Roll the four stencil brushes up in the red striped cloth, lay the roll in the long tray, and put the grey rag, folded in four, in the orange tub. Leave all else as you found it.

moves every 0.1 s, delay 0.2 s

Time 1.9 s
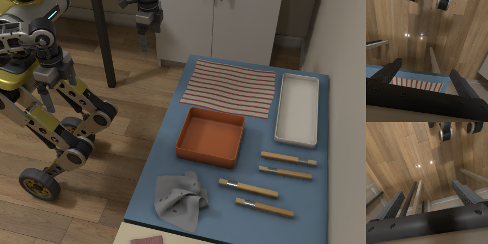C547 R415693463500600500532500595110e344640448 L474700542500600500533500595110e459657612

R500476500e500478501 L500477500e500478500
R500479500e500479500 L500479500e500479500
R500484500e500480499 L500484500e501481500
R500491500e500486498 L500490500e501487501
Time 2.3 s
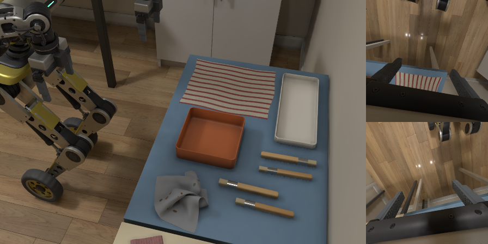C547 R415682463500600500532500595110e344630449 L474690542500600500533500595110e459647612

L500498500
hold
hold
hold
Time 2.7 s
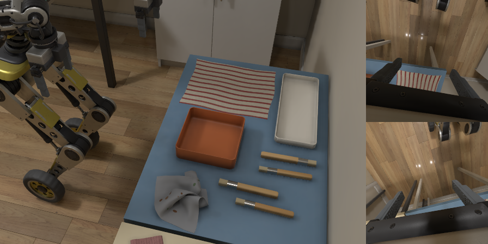C547 R415680463500600500532500595110e344627448 L474688542500600500532500595110e459644612

hold
B500500494
B500500480
B500500462
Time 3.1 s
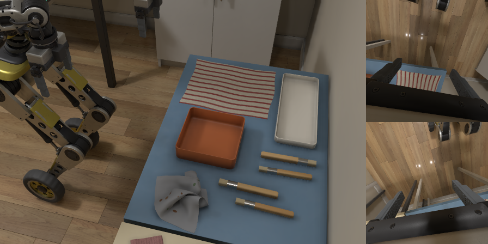C547 R414680462500600500533500594110e343627448 L473688542500600500533500594110e460644612

R499500499 L499499499 B500500447
B500500437
R499500500 L500500499 B500500433
R499500500 L500500499 B500500436
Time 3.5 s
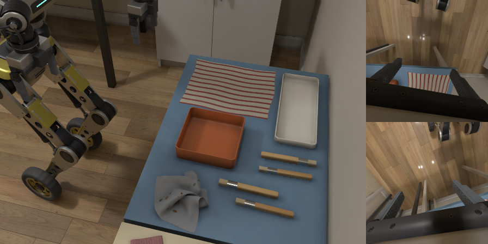C547 R399680455500600500546500589110e327627452 L469688526500600500546500589110e465644597

B500500444
B500500457
L501500501 B500500474
R501500500 B501500491
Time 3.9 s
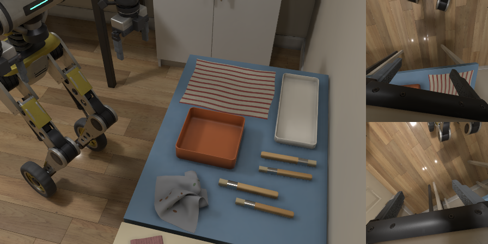C547 R380680450500600500560500580110e308627459 L461688508500600500560500580110e469644578

R502500501 B507500500
L501500501 B517500502
L501501500 B528500500
B537500500
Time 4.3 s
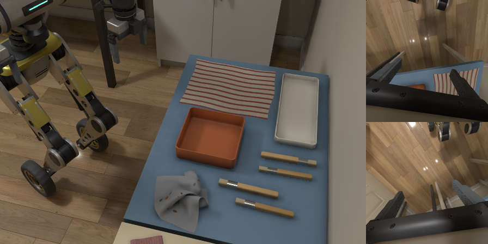C547 R381680449500600500561500579110e309627458 L462688505500600500561500579110e472644575

B545500500
B553500500
R501500499 B559500499
B564500499
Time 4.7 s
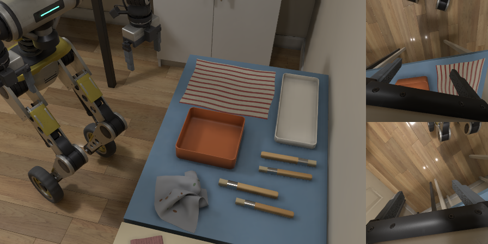C547 R395680437500600500561500579110e324627446 L477688493500600500561500579110e486644564

B567500500
R500500500 B569500500
B570500500
B569500499
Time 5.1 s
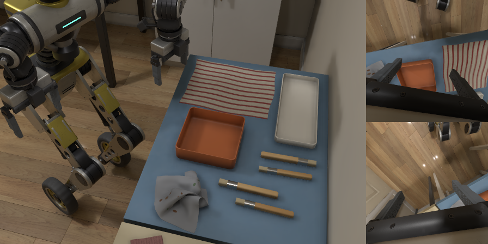C547 R418680420500600500561500579110e346627429 L499688476500600500562500579110e508644547

B566500499
B562500500
B557500500
B550500500
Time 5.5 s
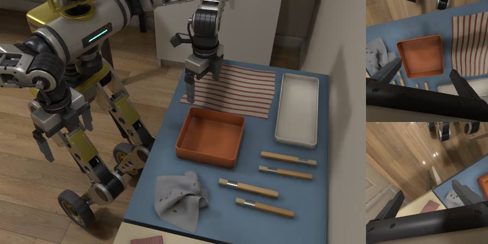C547 R440680402500600500562500579110e368627412 L522688458500600500562500579110e531644529

B542500500
B533500500
B523500500
B513500500
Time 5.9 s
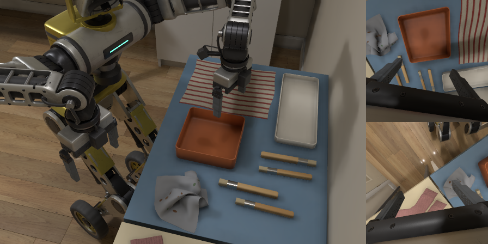C547 R455680390500600500562500579110e383627400 L536688446500600500562500579110e546644517

B505500502
B500500510
B499500524
B500500539
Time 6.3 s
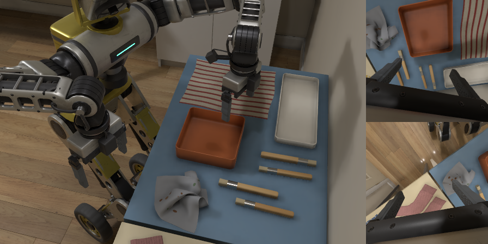C547 R458680389500600500561500579110e387627397 L539688446500600500561500579110e548644516

R501500500 L501500501 B501500552
R502500500 L501500501 B501500562
B500500570
B500500574
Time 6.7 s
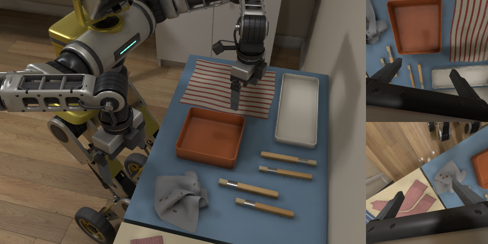C547 R475680393500600500549500587110e403627391 L547688461500600500549500587110e545644532

L500500501 B500500575
B500500573
B500500569
B500500562
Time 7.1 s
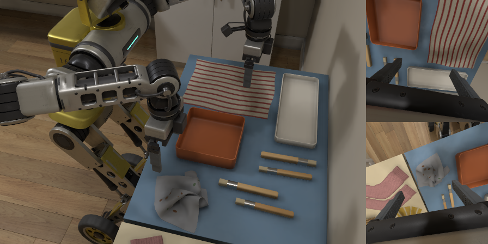C547 R498680403500600500529500596110e428626386 L553688486500600500529500596110e536644555

L500500499 B500500551
B500500538
R499500500 B500500524
R499500499 L500500499 B500500511
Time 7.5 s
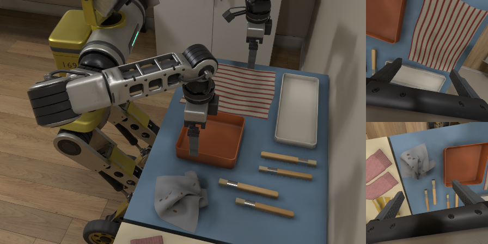C547 R513680414500600500513500599110e447626386 L555688504500600500513500599110e527644570

R499500499 L500500498
hold
L500500500
hold
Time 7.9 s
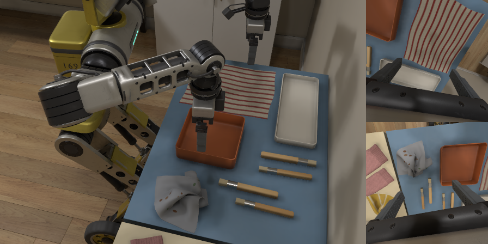C547 R514680415500600500511500599110e449627386 L555688506500600500511500599110e526644571

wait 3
R500500497500501500500
R500499492501503499500
R500499487502505497500
R500499482503507497500
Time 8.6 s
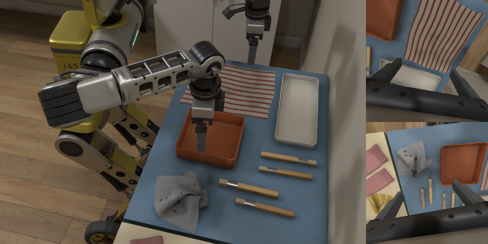C547 R514680414500600501513499599110e448628385 L555688506500600500511500599110e526644571

R499500478504509497500e486514491
R499502474505510496500e484518490
R499505472506511495500e484523489
R499508471507512496500
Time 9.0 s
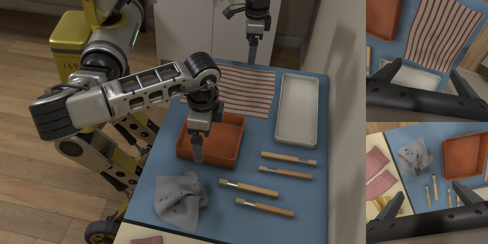C547 R514680405506600506525492596110e442634381 L555688506500600500511500599110e526644571

R499512471508512497500
R500517473509511497500
R502523477510510498500
R505527482510509499500
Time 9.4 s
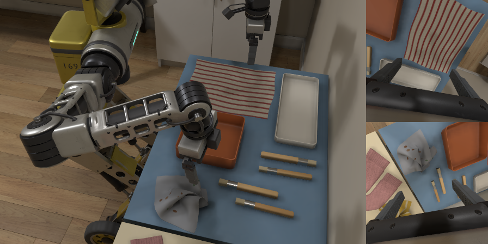C547 R514685393514598517540479589110e437649376 L555688506500600500511500599110e526644571

R510531489510507500500e508539493
R515533496510505501500e516543495
R520534504510503502500e524544497 Le500499500
R524533513508500503500e530539500
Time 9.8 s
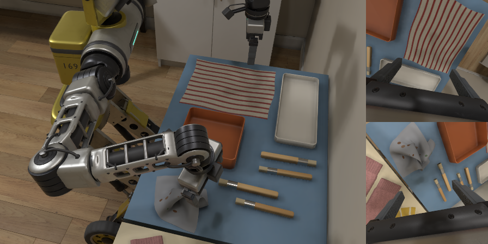C547 R518697388516594530549466580110e440667372 L555688506500600500511500599110e526644571

R530528521506497503500e539534504
R532525527504495504500e542527507
R534520532501493504500e544519510
R535515535498492503500e547512513
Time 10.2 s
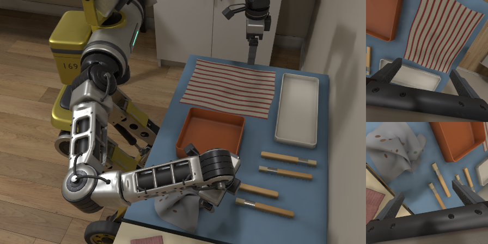C547 R530710396510591540549460578110e455682374 L555688506500600500511500599110e526644571

R535509536496492503500e548506516
R533504536493491502500e546500518
R530499535491491501500e545494520
R527495533490491501500e541489521
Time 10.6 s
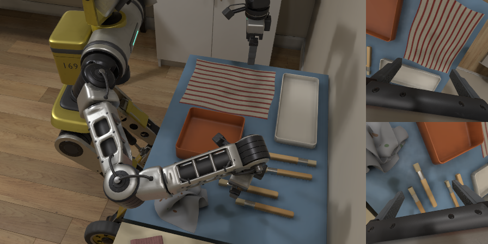C547 R545715411501593536540467585110e476685381 L555688506500600500511500599110e526644571

R525491529489492500500e536486521
R523489525488493499500e532484521
R519488522488494498500e527481519
R516488518488495498500e521481517
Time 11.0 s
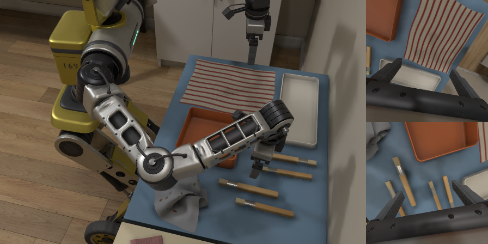C547 R555711424497598520530482594110e492679390 L555688506500600500511500599110e526644571

R513489514490497498500e517484515
R511490511492497498500e512487512
R508492508493498498500e510489510
R505494505495499499500
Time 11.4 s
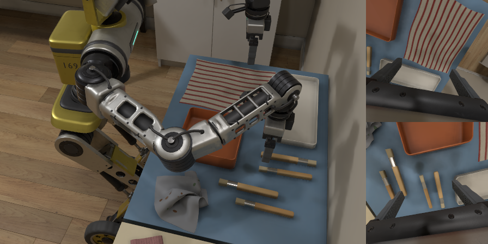C547 R561707430499600505524496597110e500672397 L555688506500600500511500599110e526644571

R503497502
hold
R500500500
hold
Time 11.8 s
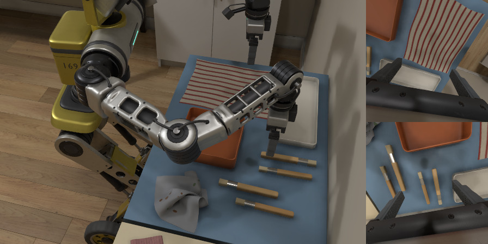C547 R563705431500600500523500597110e502670399 L555688506500600500511500599110e526644571

hold
R514510498500500500492 L508506510500485500489
R528520496500500500485 L517512521500470500479
R534530496 L521515526500463500500
R531534497 L520514525500462500490
R521536497 L520513525500463500500
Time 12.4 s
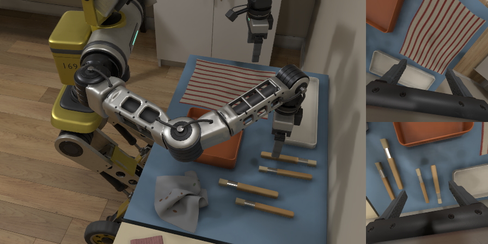C547 R570710430499600500523500597095e506672405 L559691511500600500484500599089e525646575

R510534498 L520514526500463500489
R503521499 L520513525500463500500
R501507500 L520513525500463500490e498503509
L520513525500463500500e498502508
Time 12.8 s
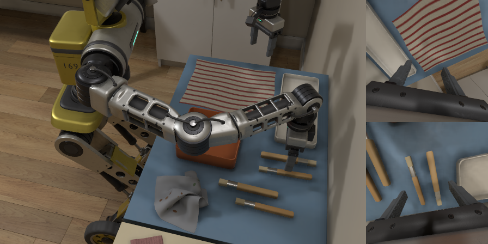C547 R577725429499600500523500597095e509677409 L568697522500600500434500575068e525649580

L520514525500463500490
L520514525500463500500
L520514525500463500489
L520513525501463499500
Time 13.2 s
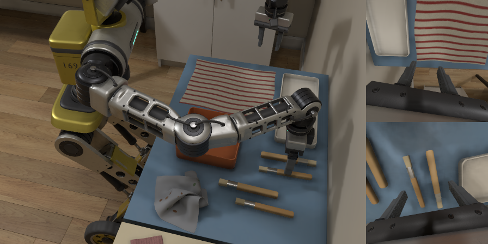C547 R577725429500600500523500597095e509677409 L576703533499600500405499530048e524651583

L520514525501463499490
L520514525500463500500
L519512523500466500500
L512508514500479500500
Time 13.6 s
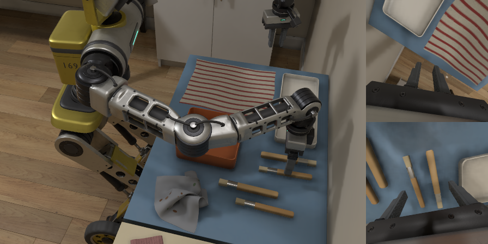C547 R577725429500600500523500597095e509677409 L585709544500600500403500475027e525654584

L504503505500492499500
hold
hold
R499511499500498500500
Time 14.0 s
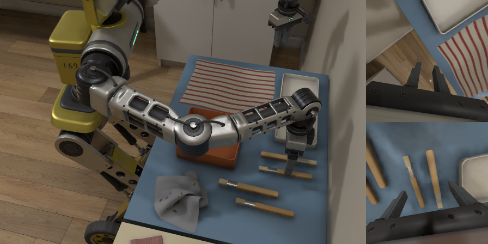C547 R577725429500600500523500597095e509677409 L589711549500600500413500451027e525655584

R498520497
R498523497500498500500
R499519499
R500512500
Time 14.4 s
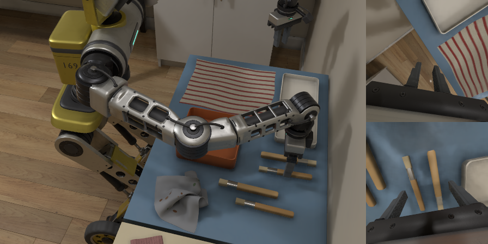C547 R577730429500600500521500598095e508680409 L589711549500600500413500451027e525655584

hold
hold
hold
R500502500
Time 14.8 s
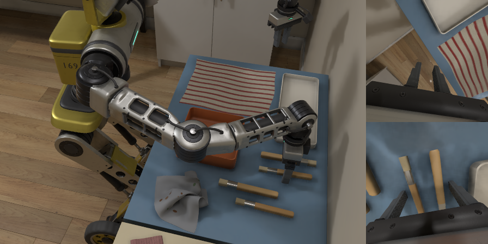C547 R577735429500600500520500598095e508682409 L589711549500600500413500451027e525655584

R500504500
R500504500
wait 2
R500501500500500500493
R500498500500500500466
R499498500
R499498500500500500473
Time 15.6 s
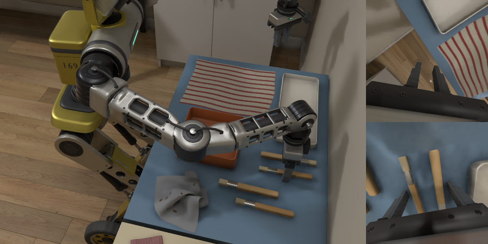C547 R577735429500600500520500598061e508682409 L589711549500600500413500451027e525655584

hold
R501500500
R501500500500500500466
hold
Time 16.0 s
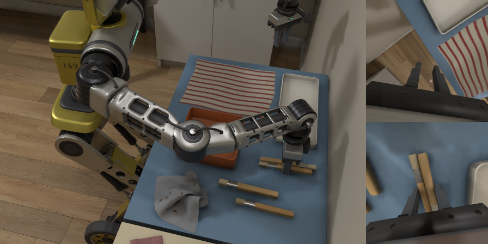C547 R577734429500600500520500598034e508681409 L589711549500600500413500451027e525655584

hold
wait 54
R500483500e499488497
R499465501
R497456508500497500500
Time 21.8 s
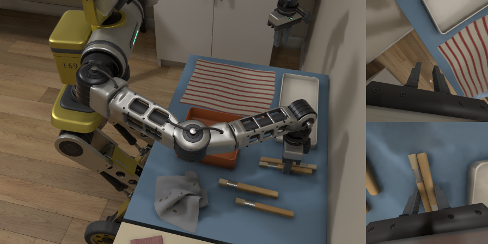C547 R577734429500600500520500598031e508680408 L589711549500600500413500451027e525655584

R493460519500491500500
R488475533500484500500
R483491544500479500500
R481501550500476501500
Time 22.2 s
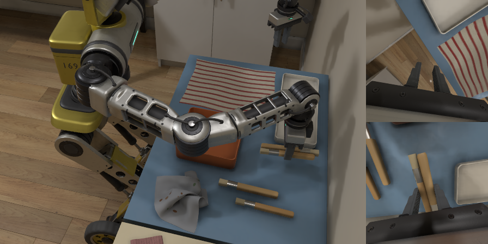C547 R575717434501600500511500599031e508673408 L589711549500600500413500451027e525655584

R480502550500476501500
R480501550501476501500e508501514
R480501550501476500500e508500515
R481501551500476500500e508500518
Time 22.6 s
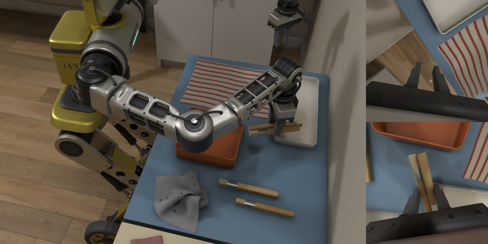C547 R567717455500600499477501597031e511675413 L589711549500600500413500451027e525655584

R481501551500476500500
R481501550500476500500
R480502550500476500500
R480501550500476500500
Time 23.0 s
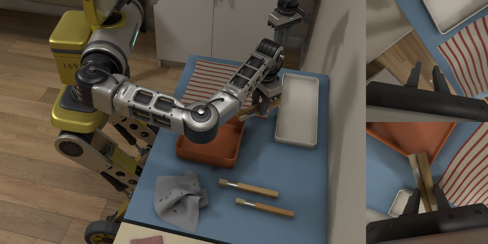C547 R558717476500600500444500583031e515675422 L589711549500600500413500451027e525655584

R481501550501476500500
R481501550501476500500
R481502550500476501500
R482507546500478500500
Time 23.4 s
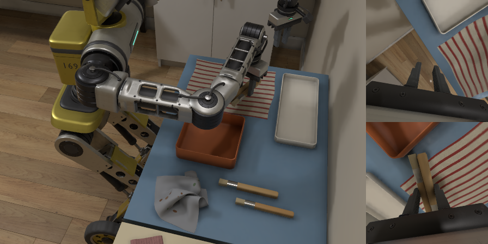C547 R550718497500600500419500558031e518676436 L589711549500600500413500451027e525655584

R485513540500481500500e501501531
R490522527500487500500
R495528515501493500500
R497530506501497500500
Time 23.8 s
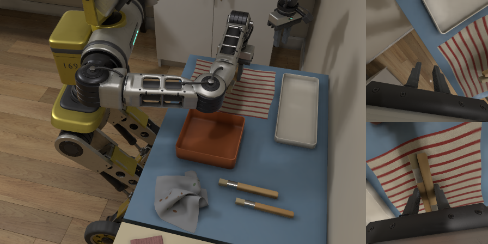C547 R543722516500600499405500531031e519677449 L589711549500600500413500451027e525655584

R499526501500499500510
R501516500500500500508
R503506499
hold
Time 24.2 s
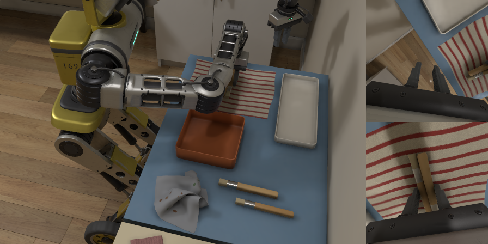C547 R542733518500600500404500527041e518682450 L589711549500600500413500451027e525655584

R501498500
R500488500
R500476499
R500465491500504500500
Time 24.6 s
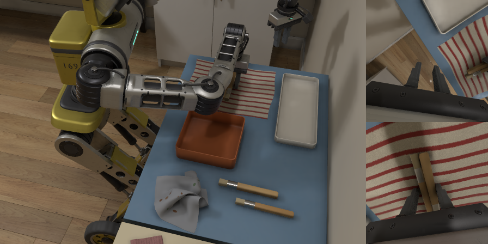C547 R542733518500600500404500527039e518682450 L589711549500600500413500451027e525655584

R501461481500508500500
R501471465500514500500
R501487453500519500500e497495456
R501497446500522500500
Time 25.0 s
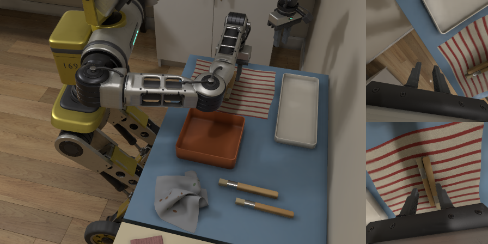C547 R543719513500600500406500535039e519676443 L589711549500600500413500451027e525655584

R502499446499523500500
R501500446499523501500e487492453
R501500446500523501500e483489452
R501499445500523500500
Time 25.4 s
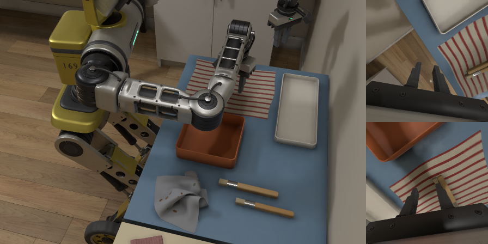C547 R543717490501600500422500563039e515675422 L589711549500600500413500451027e525655584

R501499446500522500500
R502500446500522501500
R502500446500522501500
R501500446499523500500
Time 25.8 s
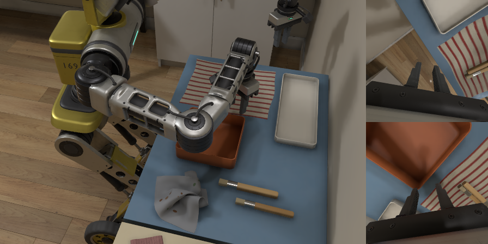C547 R544717467500600500447500585039e505674404 L589711549500600500413500451027e525655584

R501499446499523500500
R501499446500522500500e472497473
R502499446500522500500e474496477
R501500446500522500500e475497480
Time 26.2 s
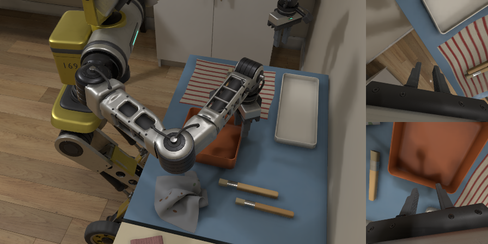C547 R545716444500600500478500598039e494674391 L589711549500600500413500451027e525655584

R501501446500522500500e475498482
R501504448500522500500
R501511454499520500500
R501522470499512500500
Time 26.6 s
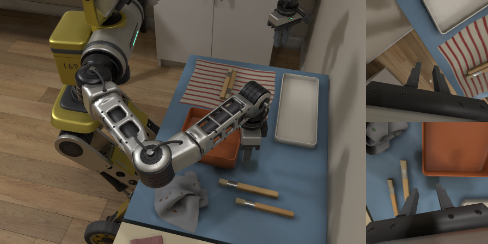C547 R545717421500600501511499599039e483673383 L589711549500600500413500451027e525655584

R501528486500505500500
R500520496
hold
R500500501499500500500
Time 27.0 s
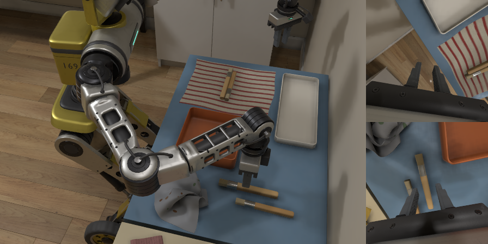C547 R546726410500600501526499597039e479676381 L589711549500600500413500451027e525655584

hold
hold
R503508498500500500493
R505517496
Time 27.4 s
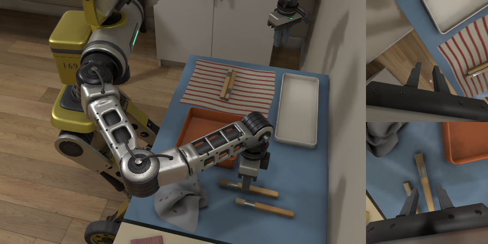C547 R546726410500600500526500596039e480676381 L589711549500600500413500451027e525655584

R504520496
R502517498
R501510500
hold
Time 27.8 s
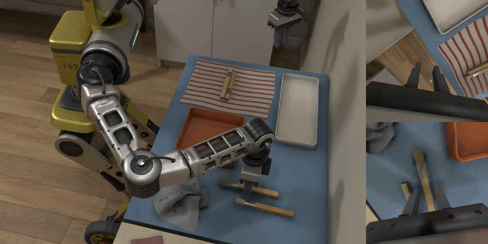C547 R547733409500600500526500596032e480679382 L589711549500600500413500451027e525655584

R500500500
R500500500500500500467
hold
hold
